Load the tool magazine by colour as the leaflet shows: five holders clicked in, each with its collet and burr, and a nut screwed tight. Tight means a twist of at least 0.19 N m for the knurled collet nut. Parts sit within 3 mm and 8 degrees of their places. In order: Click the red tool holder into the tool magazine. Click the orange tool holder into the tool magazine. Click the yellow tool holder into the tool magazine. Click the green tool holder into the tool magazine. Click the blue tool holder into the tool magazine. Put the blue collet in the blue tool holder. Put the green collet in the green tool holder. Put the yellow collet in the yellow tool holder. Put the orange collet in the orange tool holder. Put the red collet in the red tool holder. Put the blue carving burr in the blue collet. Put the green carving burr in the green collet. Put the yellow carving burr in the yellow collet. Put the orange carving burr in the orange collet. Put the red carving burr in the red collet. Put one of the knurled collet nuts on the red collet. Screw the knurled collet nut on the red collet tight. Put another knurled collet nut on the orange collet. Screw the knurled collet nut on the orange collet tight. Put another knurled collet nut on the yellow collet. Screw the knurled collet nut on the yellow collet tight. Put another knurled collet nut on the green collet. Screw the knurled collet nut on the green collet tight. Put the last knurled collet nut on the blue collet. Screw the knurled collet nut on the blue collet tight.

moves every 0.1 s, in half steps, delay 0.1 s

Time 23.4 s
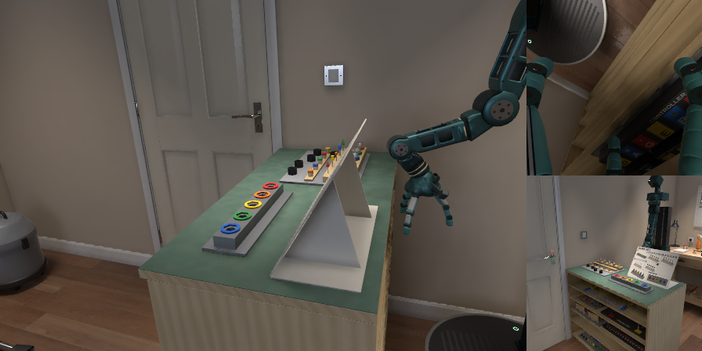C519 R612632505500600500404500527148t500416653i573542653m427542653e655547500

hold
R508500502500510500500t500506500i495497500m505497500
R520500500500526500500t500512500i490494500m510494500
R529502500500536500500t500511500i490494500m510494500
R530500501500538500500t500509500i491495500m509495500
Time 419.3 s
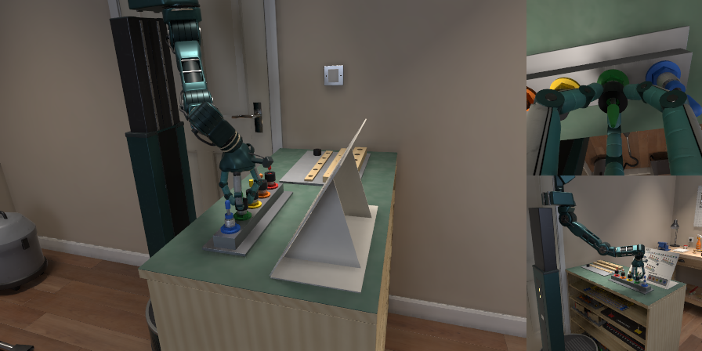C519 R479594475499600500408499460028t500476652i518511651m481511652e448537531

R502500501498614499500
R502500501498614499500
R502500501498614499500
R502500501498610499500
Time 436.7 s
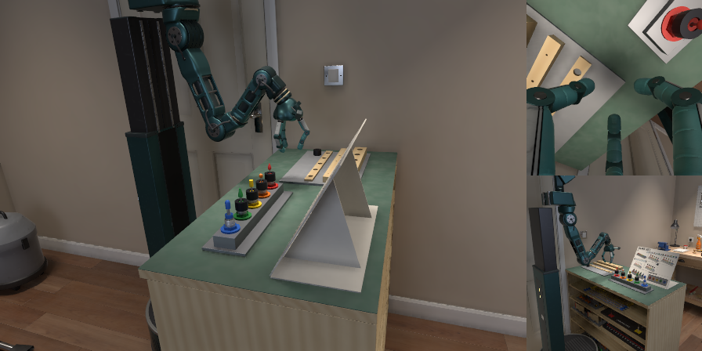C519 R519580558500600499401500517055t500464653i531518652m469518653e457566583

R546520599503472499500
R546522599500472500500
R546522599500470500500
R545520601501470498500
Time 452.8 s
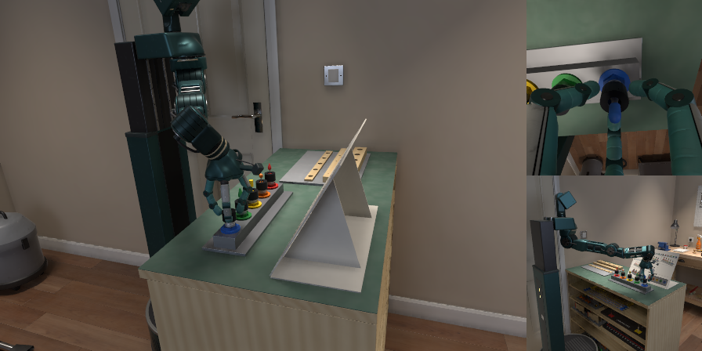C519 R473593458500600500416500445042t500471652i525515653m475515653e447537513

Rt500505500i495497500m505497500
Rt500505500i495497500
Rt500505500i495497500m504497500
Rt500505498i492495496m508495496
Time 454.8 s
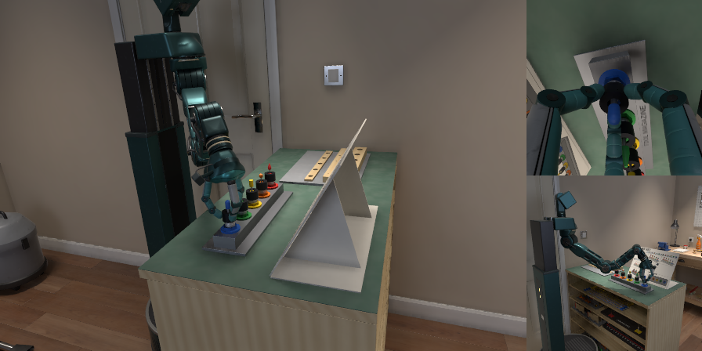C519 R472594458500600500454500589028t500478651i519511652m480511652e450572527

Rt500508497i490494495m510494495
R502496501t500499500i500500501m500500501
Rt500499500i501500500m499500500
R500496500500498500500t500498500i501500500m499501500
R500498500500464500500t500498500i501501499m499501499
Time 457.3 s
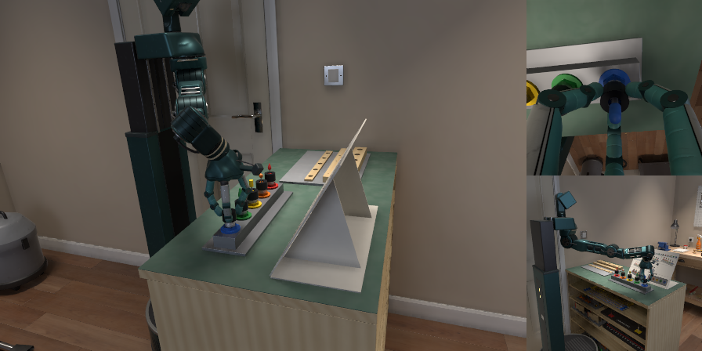C519 R473593458500600500416500445033t500476653i521512653m478513653e446539513

Rt500511495i485491492m515491493
R500502500500516500500t500512495i484491492m516491492
R500500500500538500500t500513495i484491492m516491492
R500500500500550500500t500513494i483490491m517490491
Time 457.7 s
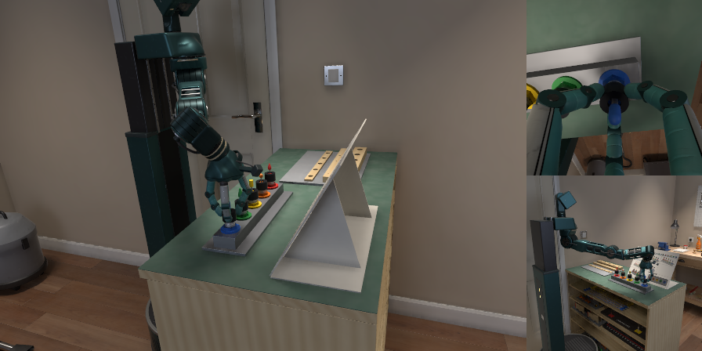C519 R473594458500600500412500452029t500477652i520511652m479512652e446541514

R500500500500554500500t500514494i482489491m518490491
R500500500500568500500t500512495i483490492m516491492
R499500502500590500500
R499500502500608500500
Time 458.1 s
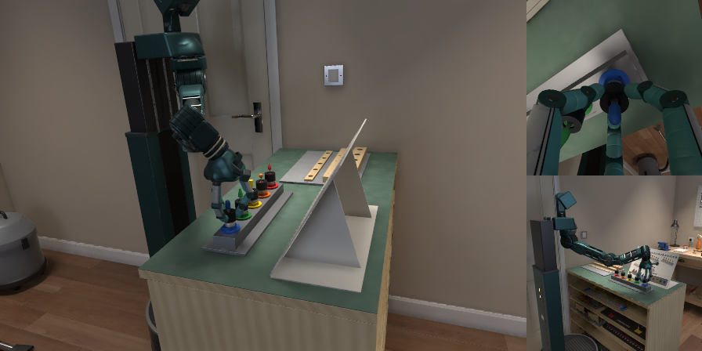C519 R473594458500600500400500497029t500478652i520511652m479512652e445556518

R499500502500614500500t500514494i481489490m518489491
R501500503500614500500t500516492i479488488m520488489
R501500503500614500500t500518491i477487486m522487487
R502500501500590500500i477487487
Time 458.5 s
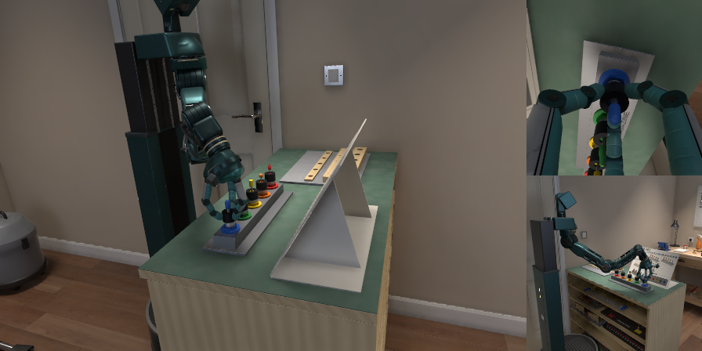C519 R472594458501600500430500571029t500478652i519511652m480512652e447569525

R502500501499544502500
R502498501499512502500i477487486m523487487
Rt500516493i479488489m520489490
Rt500512494i483490491m516491492
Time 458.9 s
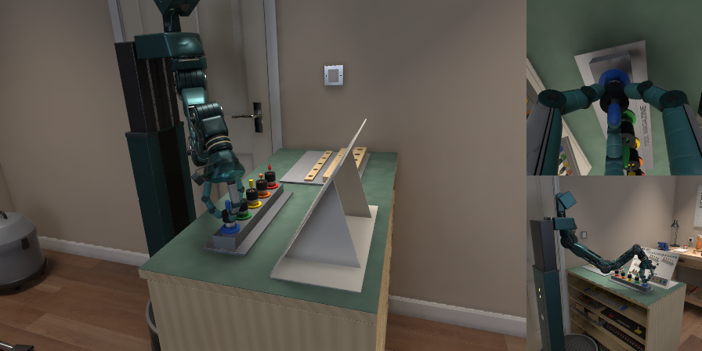C519 R472594458500600500455500589028t500478652i519511652m480512652e450572527

Rt500506497i491495496m508495496
Rt500501500i499500500m501500500
R502496501t500499500i501500500m499500500
Rt500499500i501500500m499501500
R500498500500474500500t500498499i501500499m499501499
R499498502500430500500i501501499m498501499
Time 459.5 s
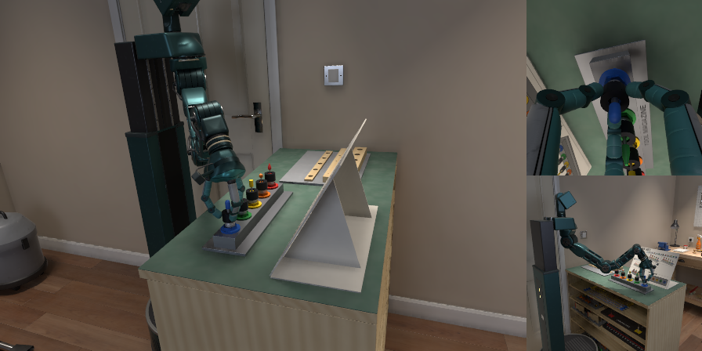C519 R473593458500600500454500589033t500476652i522513653m478513652e450572527

R499498502500398500500t500497500i502501499m498501500
R498500499500388500500t500498500
R499500497501386498500i502501500
R498500499503386499500t500498501m499501501
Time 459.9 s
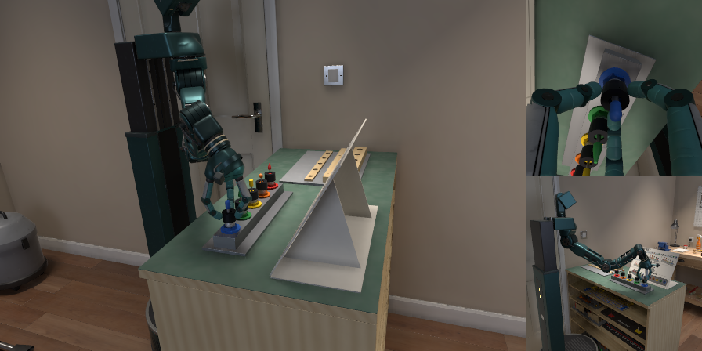C519 R473593458499600500410500544038t500473652i524514652m477514652e446567523

R500500500501398498500
R502498501501422498500i501500501
R500498500500440500500
R501500498500444500500m499500500
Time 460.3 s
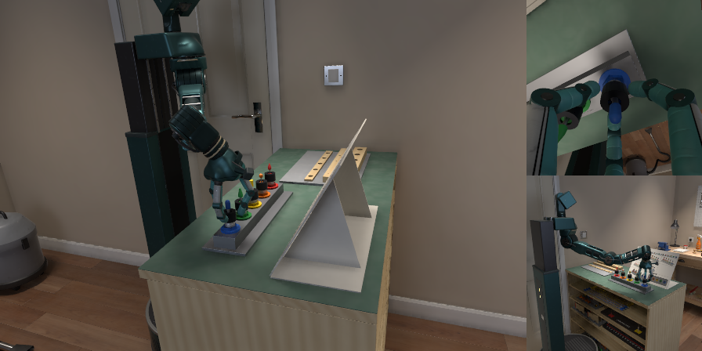C519 R473593458500600500404500474041t500471652i525514652m475514653e445552516

R500500500500454500500
R499498502500476500500
R499500502
hold
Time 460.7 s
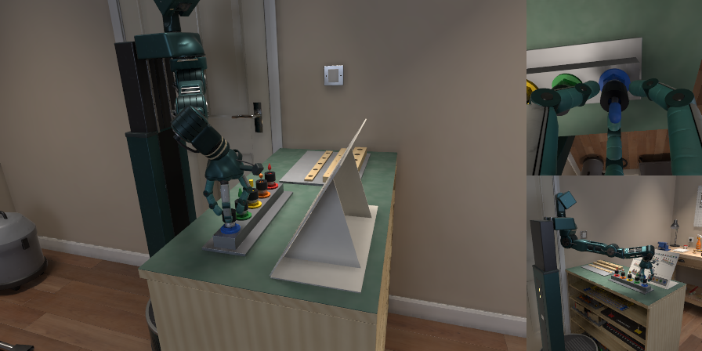C519 R473593458500600500416500445042t500471653i525515653m475515653e447538513

hold
R500502500t500505500i495497500m505497500
hold
R500502500t500505500i495497500m505497500
Rt500503499i496498498m504498498
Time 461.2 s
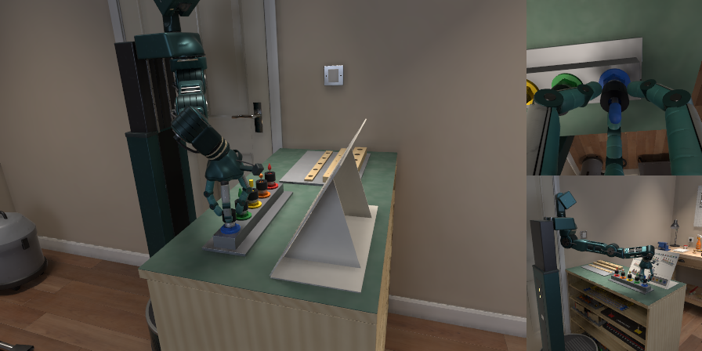C519 R473593458500600500416500445034t500475653i522513653m478513653e447538513

Rt500511495i485491492m515492492
R501502498500504500500t500519491i476486486m524486486
R501500498500522500500t500520490i474485484m526485484
R500500500498540499500t500521489i473485483m527484483
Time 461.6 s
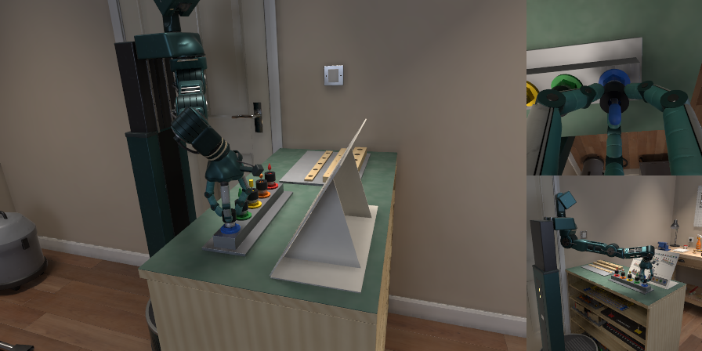C519 R473594458500600501415500448029t500477652i519511652m480512652e447538513

R500500500498550499500
R500500500500552500500
R500500500500568500500t500521489i473484483m528484482
R500500500500592500500t500522489i472484482
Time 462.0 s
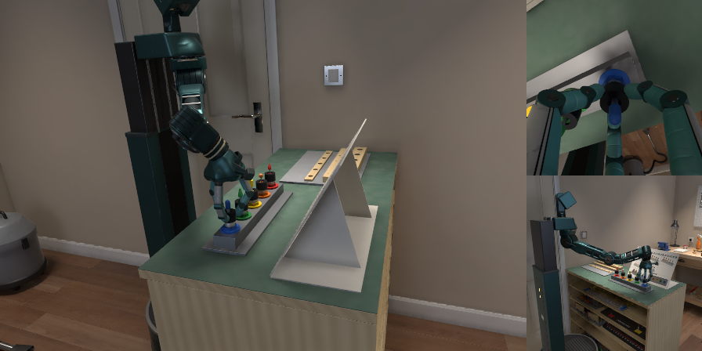C519 R473594458500600500402500482028t500478651i519511651m480511652e445553517

R500500500500608500500
R500500500500614500500
R500500500500614500500
R502500501500614500500
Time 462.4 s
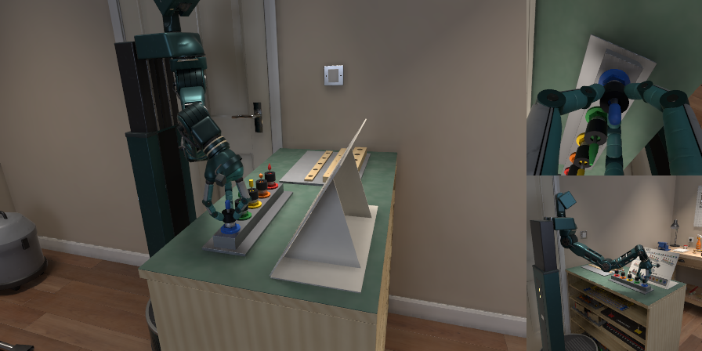C519 R472594458500600501418500557028t500478651i519511651m480511651e446567523

R502498501498584499500
R502498501497540501500
hold
hold
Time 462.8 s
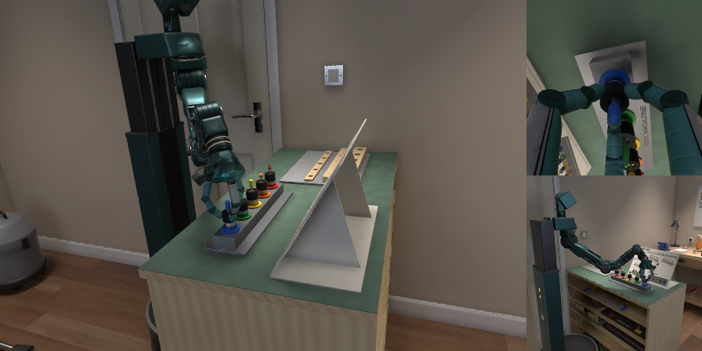C519 R472594458500600499455501589028t500478651i519511651m480511651e450572527

Rt500520490i474485484m526485484
Rt500510496i487492494m513492494
Rt500499500i499500500m500500501
R500496500i501500500m499500500
R500496500500492500500t500499500i501500500m499501500
R500498500502454501500t500499499i501501499m499501499
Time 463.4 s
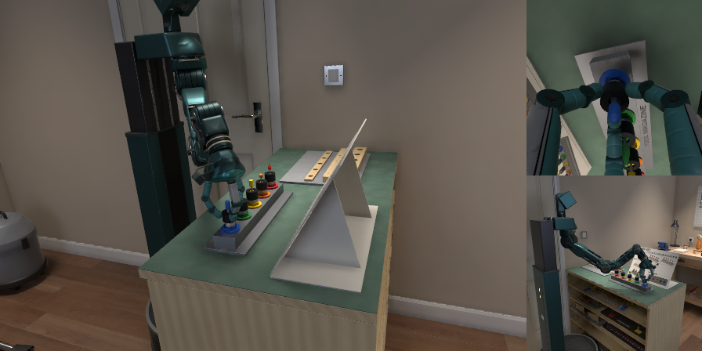C519 R473593458500600499454501589032t500476652i521512652m479512653e450572527

R499500502502412501500t500497499i501501499m498501499
R498500499501390498500t500498500
R498500499501386498500
R500500500501386498500i501501500
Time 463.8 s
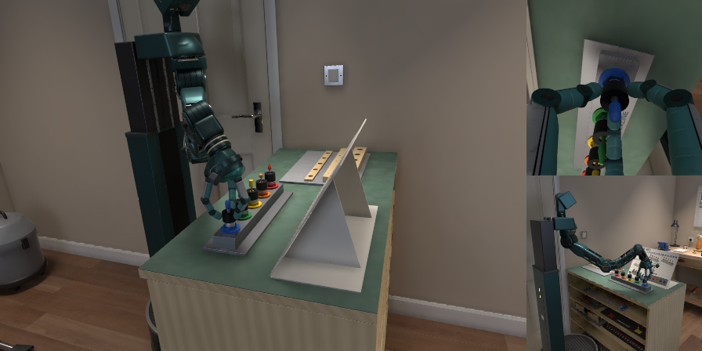C519 R473593458499600500415499553036t500474651i523513652m477513651e447568524

R502500501501390498500t500499501i502501501m499501501
R500500500501410498500t500498501
R500498500501432498500m499501501
R500500500500444500500t500498500
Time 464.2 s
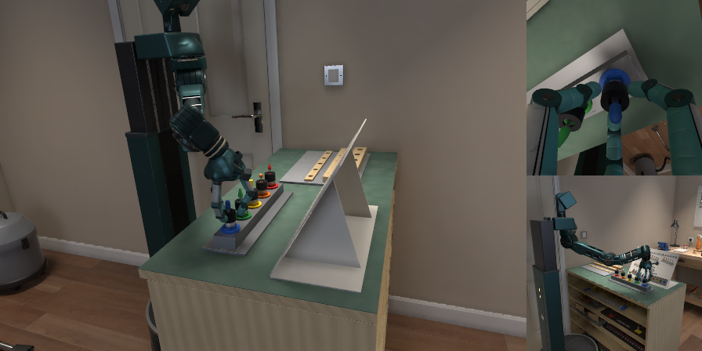C519 R473593458500600500402500479039t500473652i524514652m476514652e445553517

R501500498500448500500
R500500500500464500500
hold
hold
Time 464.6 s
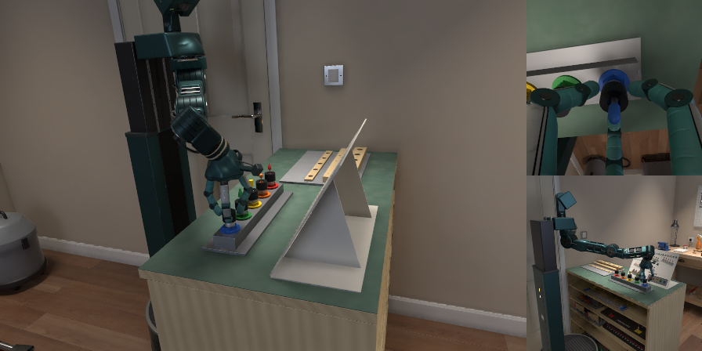C519 R473593458500600500416500446041t500471652i524514652m475514653e446537513

hold
Rt500504500i496498500m504498500
R500502500
Rt500504500i496497500m505497500
Rt500504500i496498500m504498500
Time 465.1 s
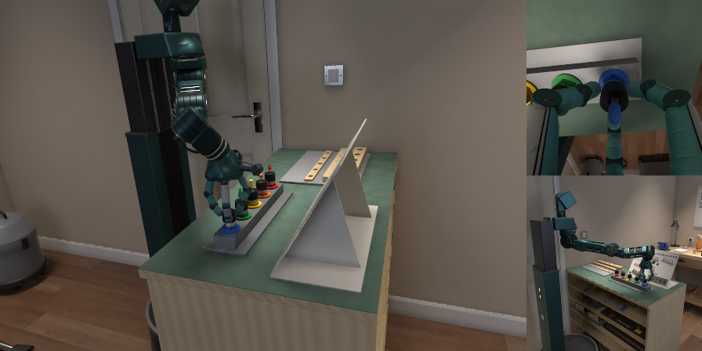C519 R473593458500600500416500446035t500474652i522513653m478513653e446537513

Rt500499500i499499499m501499499
R500500500500502500500t500509496i487493493m513493493
R500502500500520500500t500518491i476486486m524486486
R500500500500540500500t500523489i471483481m530483481
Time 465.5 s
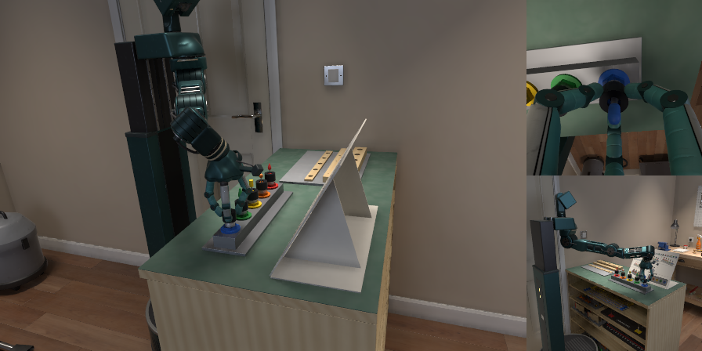C519 R472594458500600501415500447029t500477651i519511652m480512652e446538513

R502498501500550500500t500524487i470483479m531482478
R502498501500552500500i470482479
R502500501498568499500t500523488m531482479
R500500500498592499500
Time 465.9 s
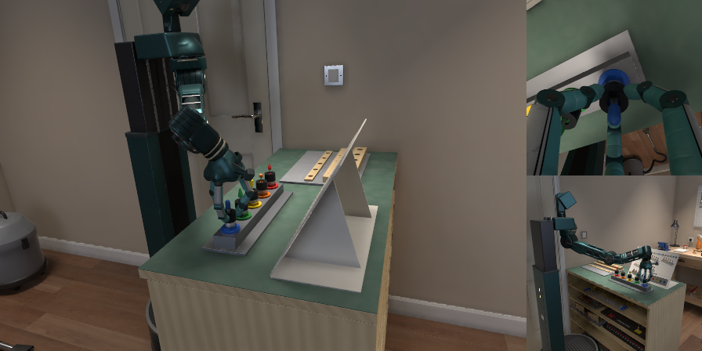C519 R472594458500600501402500482027t500478651i519511651m481511651e445552516

R500498500500610500500
R502500501500614500500
R502500501500614500500
R502500501500614500500
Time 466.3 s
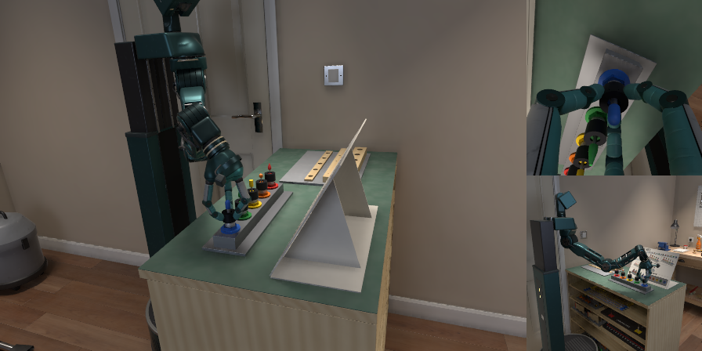C519 R472594458500600500418500557027t500478651i519511651m481511651e446567523

R502498501499586502500i470483480m530483479
R502498501497540501500
hold
hold
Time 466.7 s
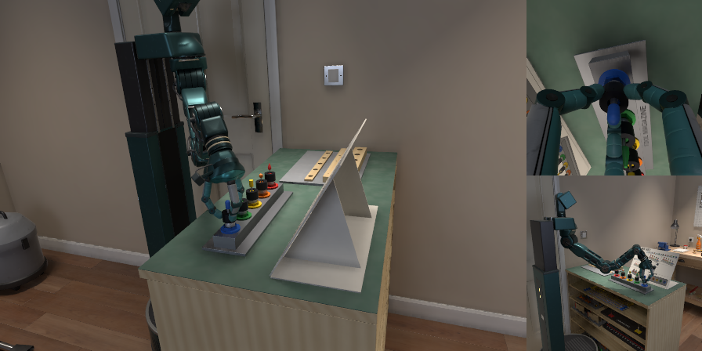C519 R472594458501600499454501589027t500478651i519511651m481511651e450572527

Rt500516492i478488487m522487487
R503496499502500501500t500505498i493496497m507496497
Rt500499500i501500500m499500500
R502496501500492500500t500499500
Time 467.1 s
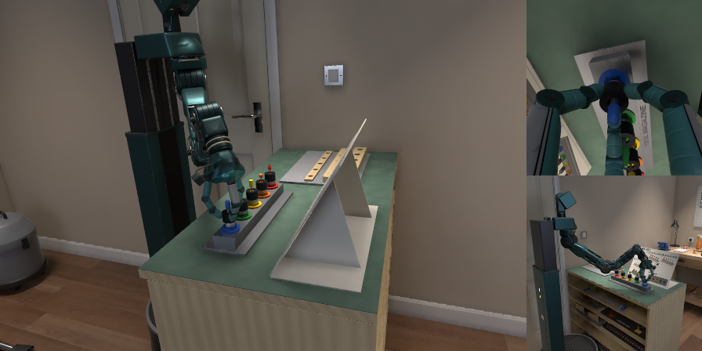C519 R472594458500600500454500589029t500477651i520511652m480512652e450572527

R500496500500452500500t500498500i501500500m499501500
R500498500500412500500t500498500i501500500m499501500
R498500499500390500500t500498500m498501500
R500502500500386500500i500500499
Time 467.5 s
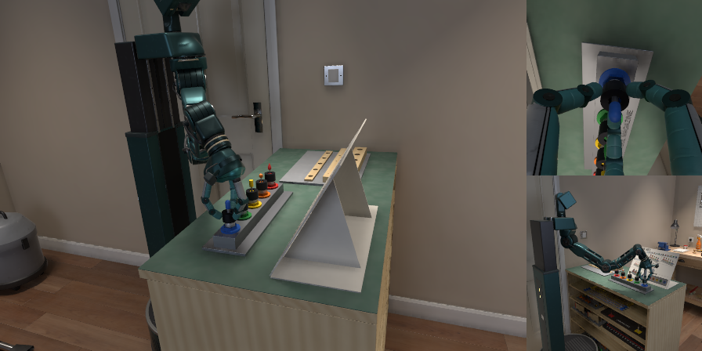C519 R473593458500600500422500562034t500474651i522513652m478513652e448570525

R498500499500386500500t500501500
R500500500501390498500t500499500i502501500m498501500
R500498500501410498500t500499500
R500498500501432498500t500498501i502501501
